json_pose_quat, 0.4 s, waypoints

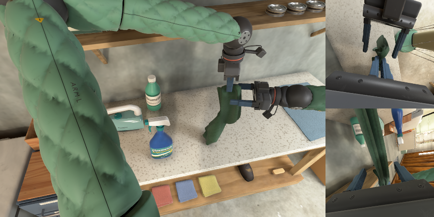R 613 -94 316, 36 92 -14, -93 36 0, 80. L 620 -72 347, -5 -13 -99, -93 36 -1, 7. Base. Camera 124 222 804, 68 -6 -73, -11 -99 -2
{"right": {"position": [0.613, -0.094, 0.316], "rotation": [0.542, -0.428, 0.622, 0.370], "gripper": 0.080}, "left": {"position": [0.620, -0.072, 0.347], "rotation": [0.057, 0.562, -0.824, 0.042], "gripper": 0.007}, "base": [0.000, 0.000, 0.000]}

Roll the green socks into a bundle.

{"right": {"position": [0.613, -0.093, 0.316]}, "left": {"position": [0.617, -0.079, 0.347], "rotation": [0.058, 0.563, -0.824, 0.044], "gripper": 0.005}}
